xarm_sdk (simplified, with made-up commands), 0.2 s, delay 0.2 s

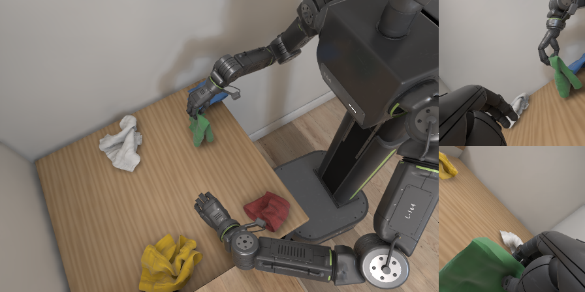R 474 -253 938, 26 -2 -97, 96 12 25, 0, tips 13 39 101, 20 50 105, 3 51 106, -11 45 103, -23 46 92. L 550 74 950, 8 -53 -84, -27 80 -53, 39, tips 12 -14 105, 18 -65 106, 3 -65 106, -11 -66 102, -23 -68 92. Base. Camera 567 368 1802, -11 -48 -87, -92 38 -9
right.set_servo_cartesian([473.6, -252.6, 938.1, 165.4, 2.9, 96.1])
right.set_gripper_position(0)
right.move_thumb(13.2, 38.6, 101.4)
right.move_index(20.1, 50.5, 105.4)
right.move_middle(3.4, 50.9, 105.5)
right.move_ring(-10.7, 44.5, 102.7)
right.move_little(-22.9, 45.6, 92.1)
left.set_servo_cartesian([550.3, 73.8, 950.3, -147.9, -4.4, -163.9])
left.set_gripper_position(413)
left.move_thumb(12.0, -13.7, 104.7)
left.move_index(18.0, -65.5, 105.6)
left.move_middle(3.0, -65.3, 105.6)
left.move_ring(-10.6, -65.8, 102.4)
left.move_little(-23.4, -67.6, 91.8)
base.move(0.0, 0.0, 0.0)

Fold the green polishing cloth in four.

right.set_servo_cartesian([390.1, -262.5, 880.1, 165.8, 0.8, 96.6])
right.move_thumb(17.7, 65.4, 84.4)
right.move_index(16.3, 29.9, 95.9)
right.move_middle(3.9, 39.4, 100.1)
right.move_ring(-10.6, 44.8, 102.4)
left.set_servo_cartesian([550.6, 73.9, 950.2, -148.0, -4.4, -163.9])
left.set_gripper_position(411)
left.move_thumb(12.2, -14.3, 104.7)
left.move_index(18.0, -65.6, 105.6)
left.move_ring(-10.6, -66.2, 102.4)
left.move_little(-23.4, -67.8, 91.8)
